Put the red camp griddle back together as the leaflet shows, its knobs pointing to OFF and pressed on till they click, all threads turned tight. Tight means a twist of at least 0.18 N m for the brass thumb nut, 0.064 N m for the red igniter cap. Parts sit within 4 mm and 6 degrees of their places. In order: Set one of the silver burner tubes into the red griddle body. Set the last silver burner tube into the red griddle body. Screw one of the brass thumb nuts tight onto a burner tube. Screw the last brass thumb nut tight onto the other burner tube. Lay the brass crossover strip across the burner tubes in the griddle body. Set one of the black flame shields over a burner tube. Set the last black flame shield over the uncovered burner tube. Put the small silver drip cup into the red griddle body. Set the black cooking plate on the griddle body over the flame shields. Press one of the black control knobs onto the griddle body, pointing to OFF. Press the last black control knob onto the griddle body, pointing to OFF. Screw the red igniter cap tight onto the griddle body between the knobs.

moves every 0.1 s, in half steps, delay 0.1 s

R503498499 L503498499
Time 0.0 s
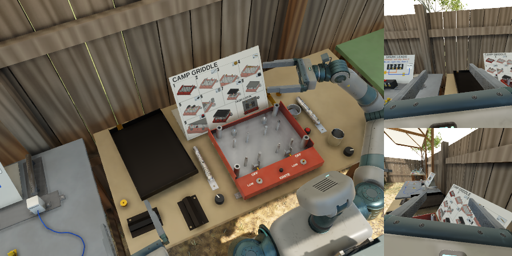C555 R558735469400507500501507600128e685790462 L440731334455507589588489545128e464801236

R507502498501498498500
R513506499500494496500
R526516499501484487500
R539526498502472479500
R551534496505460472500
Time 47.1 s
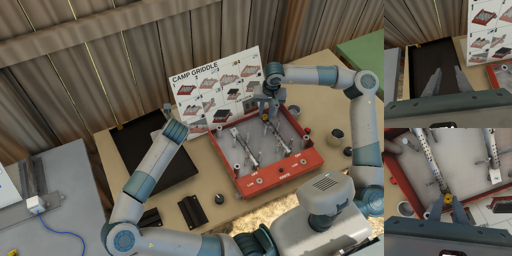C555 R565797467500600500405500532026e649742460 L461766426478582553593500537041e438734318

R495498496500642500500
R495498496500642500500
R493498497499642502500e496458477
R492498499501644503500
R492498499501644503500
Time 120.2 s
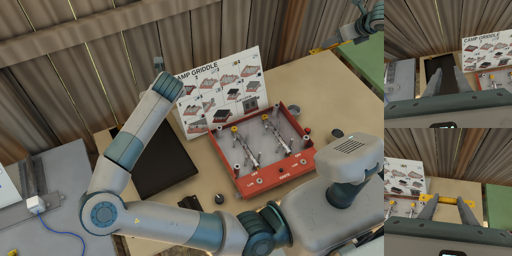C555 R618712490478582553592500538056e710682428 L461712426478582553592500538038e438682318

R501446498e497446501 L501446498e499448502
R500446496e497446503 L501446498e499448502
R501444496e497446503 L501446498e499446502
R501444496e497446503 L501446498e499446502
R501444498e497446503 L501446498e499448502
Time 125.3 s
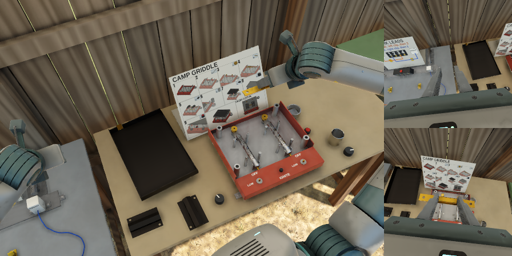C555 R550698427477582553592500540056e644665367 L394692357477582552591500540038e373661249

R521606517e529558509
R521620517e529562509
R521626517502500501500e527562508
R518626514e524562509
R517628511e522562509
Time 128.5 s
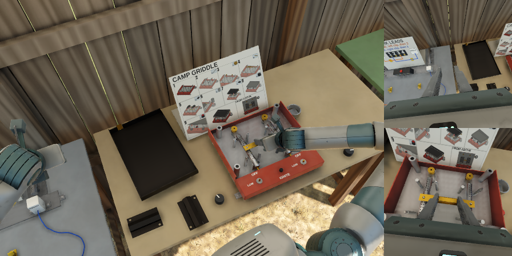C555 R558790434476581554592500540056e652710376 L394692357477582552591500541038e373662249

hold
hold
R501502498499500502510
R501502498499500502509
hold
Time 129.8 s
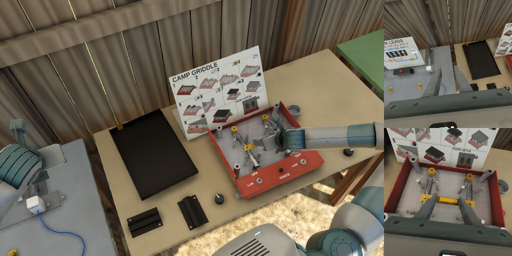C555 R557788433476580554592500540065e652709376 L394692357477582552591500541038e373662249

R429456440e445468547
R406472432e418468569
R393490428499498497497e390478584
R381504430e370482593
R376514433496498499500e353490591
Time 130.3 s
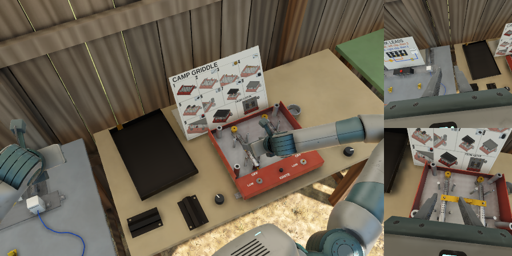C555 R543781422476581554591500541061e641704385 L394692357477582552591500541038e373661249

R373518434e341502584
R377522429496498499497e338508575
R380524422e329516565
R387524416e332522553
R392526409497498501500e328524539
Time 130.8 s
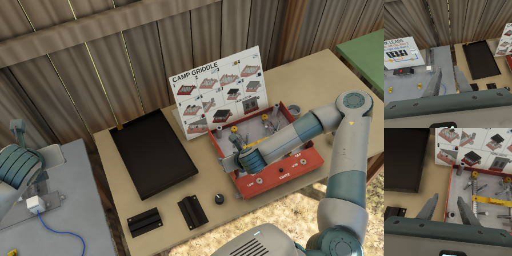C555 R515786406477582552591499542059e601704404 L394692357477582552591500541038e373661249

R399528401
R407530396498498499500
R417532388498498499497e331548503
R429536385e337550495
R438538384496500499500e346552483
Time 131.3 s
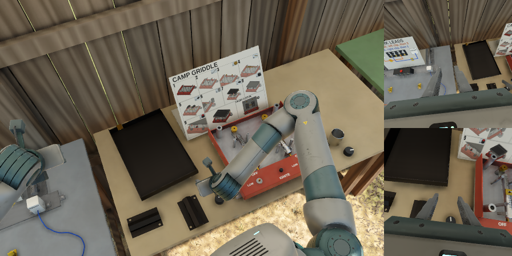C555 R495792385477583550590500543056e566713407 L393693357477582552591500541038e373662249

R451538393
R463536408
R477532431
R486522454499498502500
R492512476
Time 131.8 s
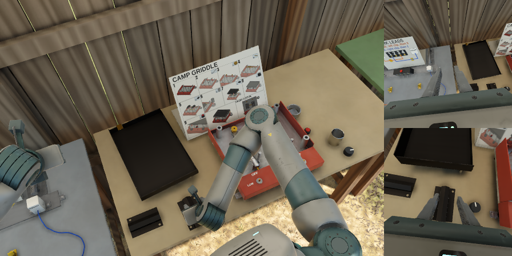C555 R486799367478584549591499542056e546722403 L393692357477582552591500541038e373661249

hold
R501500496
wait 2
R501508503
R499518508500500500494
R500532511500502500500e506514500
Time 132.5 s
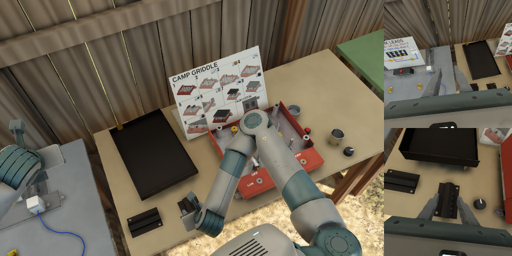C555 R485801364476584549590500543056e543725402 L393692357477582552591500541038e373661249

R500540511500502500495
R500538506
R501530503
hold
hold
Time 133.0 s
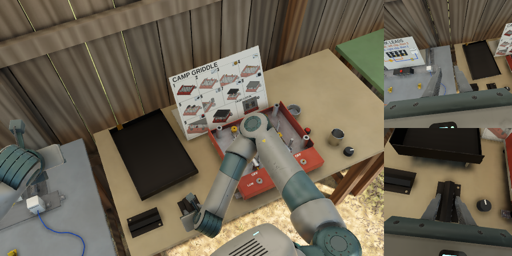C555 R485809366477584549591500542044e544729401 L393692357477582552591500541038e373661249

R503500499
R503500499500500500486
hold
hold
hold
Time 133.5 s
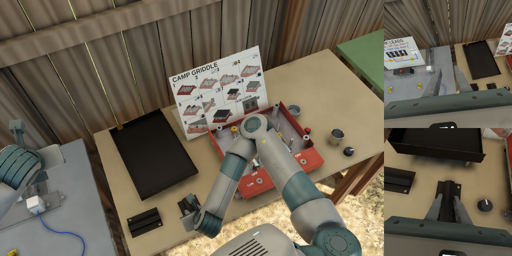C555 R485809366477584549591500542035e544730401 L393692357477582553591500541038e373661249

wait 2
R504488501
R507476505
R511454515
R515434527e533440515
R522416547e559422520
R531408564e583408524
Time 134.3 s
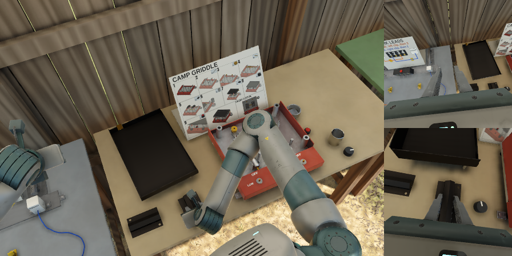C555 R486802369477584549591500542035e549721404 L393692357477582552591500541038e373661249

R543412583e615408523
R554420594e632418514
R566434601e651432509
R577442601e661446500
R589452597502502501500e663456490
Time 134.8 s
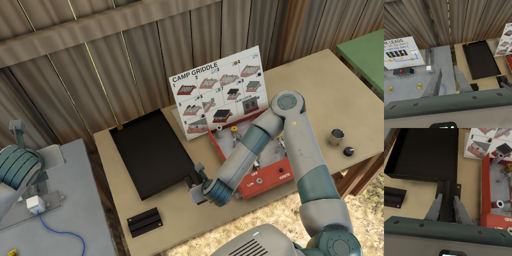C555 R494787385477584549591500542035e569707407 L393693357477582552591500540038e373662249

R599462594e667468479
R608468587e669478467
R615472581e674484456
R620476572500502500500e665492446
R626480564e665500435
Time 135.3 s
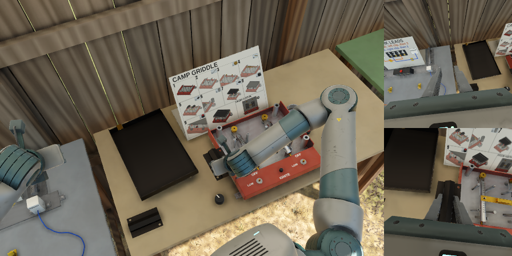C555 R513779405477584549591500542035e604700403 L393692357477582553591500540038e373662249

R628482556e655506425
R632486553e655514414
R632490553e640518408
R628494556500502500500e626524407
R624498563e610526410
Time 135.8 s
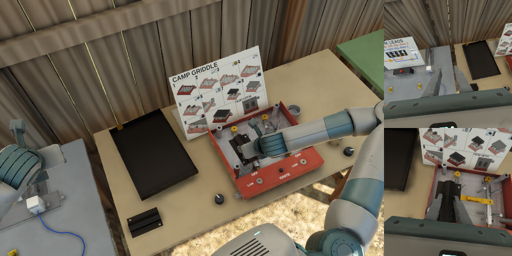C555 R542776419478584549591500541035e643703383 L394692357477582553591500540038e373661249

R619504570e590526417
R614512576501502498500
R606518580
R594524573503502499500
R578526560
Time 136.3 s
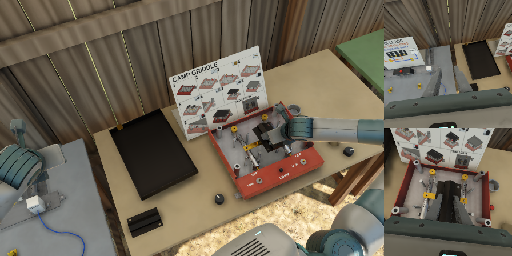C555 R566779434478585549591500541035e659708369 L394692357477582552591500540038e373661249

R556522543
R537518527
R518510514
hold
hold
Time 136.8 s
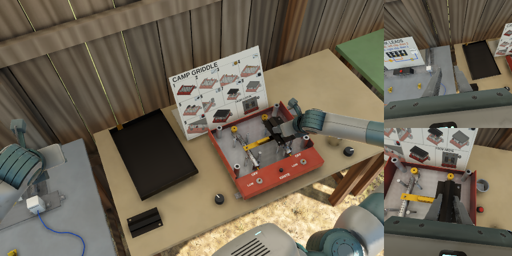C555 R575783442478584550592500540035e661710366 L394692357477582552591500541038e373661249

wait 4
R499496497
hold
hold
R499498497
R498500495497500501500
R498504495
R498506495
R500508496
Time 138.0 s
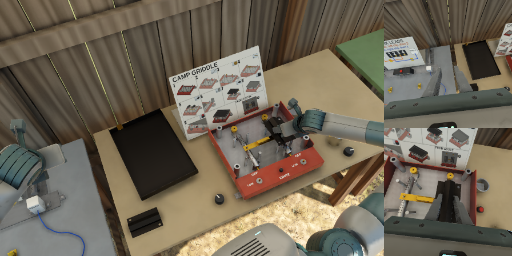C555 R575784442478585549592500540035e661710366 L394692357477582552591500541038e373661249

R500508496
R500508496
R500508496
R499508497
R499508497
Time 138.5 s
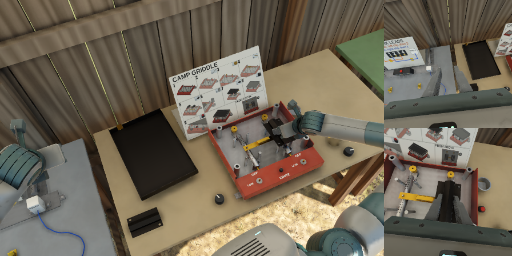C555 R575786442478585549592500540035e661711366 L394692357477582552591500541038e373661249

hold
hold
hold
hold
R499500497500500500510
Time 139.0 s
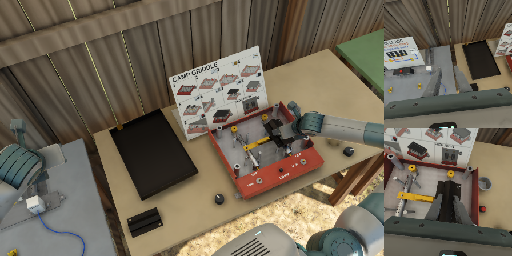C555 R575787442478585549592500540035e661711366 L394692357477582552591500541038e373661249

R499500497500500500509
hold
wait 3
R499490497
R496478494
R484462487500496500500
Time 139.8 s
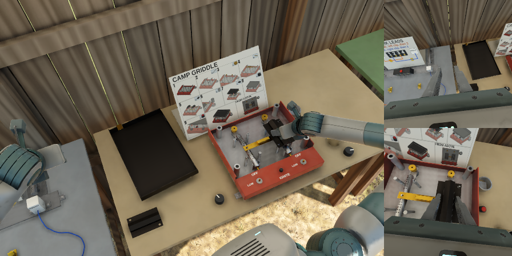C555 R575787442478585549592500540044e661711366 L394692357477582552591500541038e373661249

R467452479500494500500
R445450466500486500500e485480518
R422454453500480500500e479474526
R401468440502472501500e469474535
R387480433502466501500
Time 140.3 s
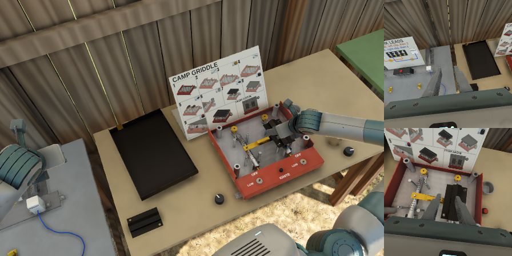C555 R565778436474584547588500548044e658707370 L394692357477582552591500541038e373661249

R381492426502462501500
R379498425500458500500
R378504423499458502500e441484559
R380508423499456502503e434484560
R378510423501456503500e427484562
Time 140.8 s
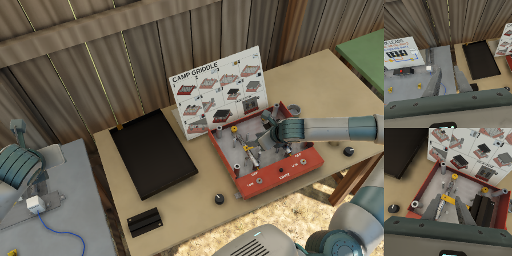C555 R543777423464584540574500567044e649705378 L394692357477582552591500541038e373662249

R380512423501456503500e418488563
R380512423501458503500e409492563
R380512422499458502503e405494562
R380514422499458502500e397498561
R382516422499456502500e397500557
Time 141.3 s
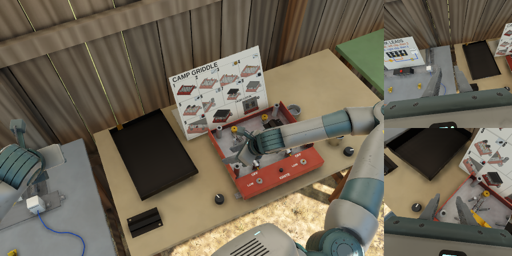C555 R516780405452584526547500588050e628702393 L394692357477582552591500541038e373661249

R382516422501456503500e389500554
R384518423501456503504e387504548
R382520422501458503500e379506546
R384520423499458502500e373506539
R385522421499458502500e371508534
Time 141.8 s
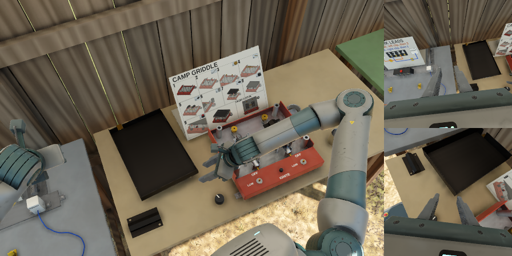C555 R494784391446583512521500598054e609702402 L394692357477582552591500541038e373661249

R387522422499458502500e370508527
R387524422499458504500e368506520
R388524423500458504503
R388526423500458504500
R390528423501458503500e361508498
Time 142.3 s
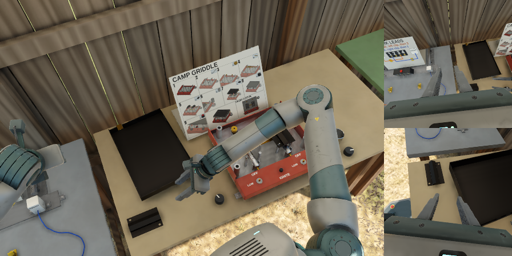C555 R467790374444582493488500599057e577704407 L393692357477582552591500541038e373661249

R391532426499460502500e362508492
R396536430499466502500e368516486
R407536436499474502500e388524485
R424534447499482502500e407532481
R446528462e431528484
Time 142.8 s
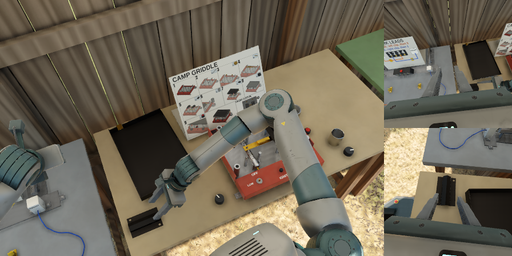C555 R446797359447582479464501593057e551707404 L393692357477582552591500541038e373661249

R465522474
R482510486501498503500
hold
hold
hold
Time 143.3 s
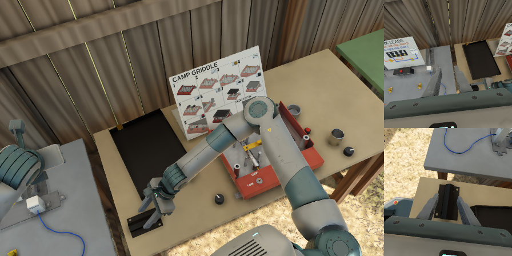C555 R439801355447582477461500592057e545710403 L393692357477582552591500541038e373662249

hold
hold
hold
R504498500
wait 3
R501508498
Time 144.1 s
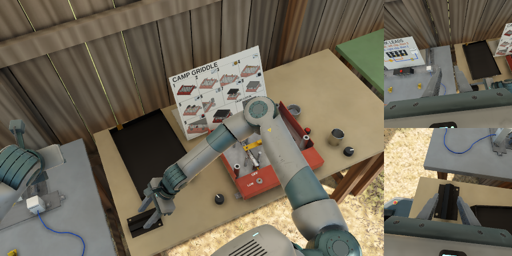C555 R440801355447582477461500592057e545710403 L393692357477582552591500541038e373662249

R496520499500500500493
R494532498
R494540498500500500490
R497536497
R501528498500500500500
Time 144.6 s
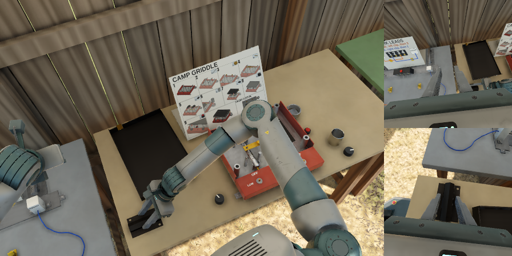C555 R438807355447582477461500592045e544715402 L393692357477582552591500541038e373662249

R503516499
hold
hold
R503498499500500500485
hold
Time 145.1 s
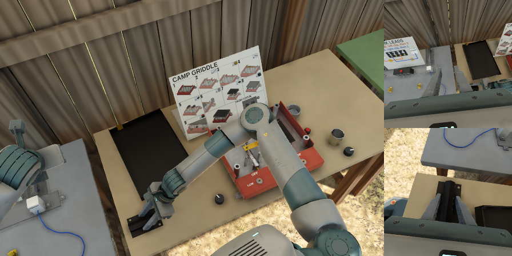C555 R438809355447582477461500592035e543717402 L393692357477582552591500541038e373662249

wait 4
R509490499500502500500
R517482500500504500500
R535466505500510500500e534482511
R552454509500518500500e554478515
R577442517500528500500e579482518
